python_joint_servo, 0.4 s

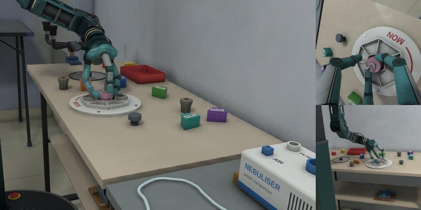R joints -30 -7 72 -77 -78 -66, 375 -41 45, 32 -43 -84, -49 68 -54, 38, tips 0 -26 153, 24 14 153, -24 14 153. Torso joints 812. Base. Camera 666 -1003 338, -14 94 -31, 98 16 5
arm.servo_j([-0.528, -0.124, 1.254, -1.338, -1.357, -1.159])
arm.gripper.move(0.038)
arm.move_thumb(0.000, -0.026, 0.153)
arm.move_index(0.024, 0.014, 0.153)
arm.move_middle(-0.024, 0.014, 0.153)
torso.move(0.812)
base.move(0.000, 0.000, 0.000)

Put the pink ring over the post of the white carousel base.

arm.servo_j([-0.528, -0.123, 1.251, -1.338, -1.356, -1.158])
arm.gripper.move(0.025)
arm.move_thumb(0.000, -0.036, 0.153)
arm.move_index(0.013, 0.007, 0.145)
arm.move_middle(-0.012, 0.007, 0.145)
